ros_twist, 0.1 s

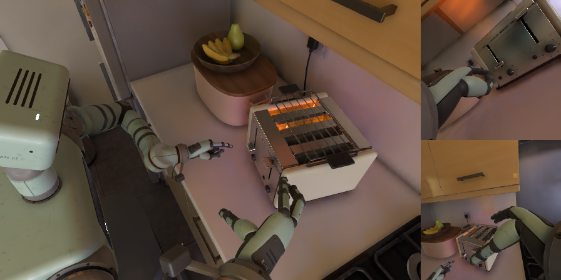R 346 -243 401, 28 82 -49, 95 -15 29, 81, tips 13 -10 103, 18 89 104, 3 90 105. L 468 98 41, 65 -21 -73, -76 -8 -65, 0, tips 28 -66 79, 24 -92 102, 4 -34 54. Camera 211 -392 758, 28 60 -75, 89 -46 -4

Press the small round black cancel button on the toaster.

right_twist: {linear: {x: 0.000, y: 0.000, z: 0.000}, angular: {x: 0.00, y: 0.00, z: 0.00}}
right_gripper: {position: 0.081}
right_thumb: {thumb_x: 0.000, thumb_y: 0.000, thumb_z: 0.000}
right_index: {index_x: 0.000, index_y: 0.000, index_z: 0.000}
right_middle: {middle_x: 0.000, middle_y: 0.000, middle_z: 0.000}
left_twist: {linear: {x: 0.081, y: -0.007, z: -0.073}, angular: {x: 0.00, y: 0.00, z: 0.00}}
left_gripper: {position: 0.000}
left_thumb: {thumb_x: 0.000, thumb_y: 0.000, thumb_z: 0.000}
left_index: {index_x: 0.000, index_y: 0.000, index_z: 0.000}
left_middle: {middle_x: 0.000, middle_y: 0.000, middle_z: 0.000}
